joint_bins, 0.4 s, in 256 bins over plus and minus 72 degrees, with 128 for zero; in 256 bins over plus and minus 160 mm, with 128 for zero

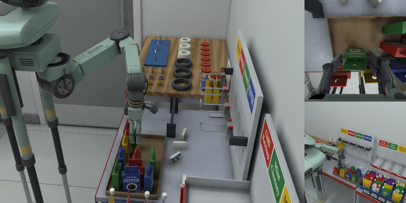R joints -57 103 85 133 77 85 -75, 568 -67 88, 0 0 -100, -1 -100 0, 74. Torso joints 614. Base. Camera 767 -1146 918, -11 85 -52, 99 12 0

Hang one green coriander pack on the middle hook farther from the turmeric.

128 128 128 128 128 128 128 127 128 128 128 128
